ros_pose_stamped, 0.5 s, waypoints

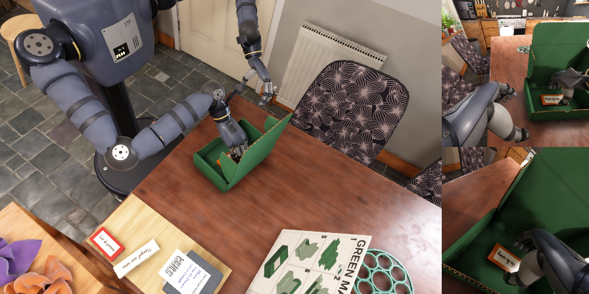R 550 29 816, 0 1 -100, 98 -17 0, 60, tips 15 10 124, 21 84 126, 4 85 125, -13 85 122, -28 87 109. L 494 204 888, 2 -57 -82, -100 -7 2, 75, tips 15 -2 124, 21 -92 126, 4 -92 125, -13 -92 122, -27 -93 108. Base. Camera 775 -443 1612, -28 47 -84, 81 59 6
right_pose: {position: {x: 0.5502, y: 0.0293, z: 0.8158}, orientation: {x: -0.766, y: -0.643, z: -0.002, w: 0.002}}
right_gripper: {position: 0.0599}
right_thumb: {thumb_x: 0.0147, thumb_y: 0.0096, thumb_z: 0.1243}
right_index: {index_x: 0.0211, index_y: 0.0845, index_z: 0.1255}
right_middle: {middle_x: 0.0037, middle_y: 0.0847, middle_z: 0.1254}
right_ring: {ring_x: -0.0126, ring_y: 0.0851, ring_z: 0.1216}
right_little: {little_x: -0.0279, little_y: 0.0867, little_z: 0.1093}
left_pose: {position: {x: 0.4939, y: 0.2039, z: 0.8879}, orientation: {x: 0.701, y: -0.646, z: 0.213, w: 0.213}}
left_gripper: {position: 0.0754}
left_thumb: {thumb_x: 0.0146, thumb_y: -0.0016, thumb_z: 0.1245}
left_index: {index_x: 0.0209, index_y: -0.0920, index_z: 0.1256}
left_middle: {middle_x: 0.0040, middle_y: -0.0919, middle_z: 0.1252}
left_ring: {ring_x: -0.0127, ring_y: -0.0921, ring_z: 0.1217}
left_little: {little_x: -0.0274, little_y: -0.0932, little_z: 0.1077}
base: {forward: 0.0000, left: 0.0000, turn_left: 0.000}

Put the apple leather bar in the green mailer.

right_pose: {position: {x: 0.4856, y: -0.0178, z: 0.8658}, orientation: {x: -0.768, y: -0.640, z: -0.001, w: 0.001}}
right_gripper: {position: 0.0604}
right_thumb: {thumb_x: 0.0148, thumb_y: 0.0097, thumb_z: 0.1242}
right_index: {index_x: 0.0211, index_y: 0.0843, index_z: 0.1255}
right_middle: {middle_x: 0.0037, middle_y: 0.0846, middle_z: 0.1254}
right_ring: {ring_x: -0.0126, ring_y: 0.0852, ring_z: 0.1216}
left_pose: {position: {x: 0.4939, y: 0.2039, z: 0.8870}, orientation: {x: 0.701, y: -0.646, z: 0.213, w: 0.213}}
left_gripper: {position: 0.0752}
left_index: {index_x: 0.0210, index_y: -0.0928, index_z: 0.1256}
left_middle: {middle_x: 0.0040, middle_y: -0.0918, middle_z: 0.1252}
left_ring: {ring_x: -0.0127, ring_y: -0.0923, ring_z: 0.1217}
left_little: {little_x: -0.0274, little_y: -0.0934, little_z: 0.1080}
base: {forward: 0.0002, left: 0.0000, turn_left: 0.000}
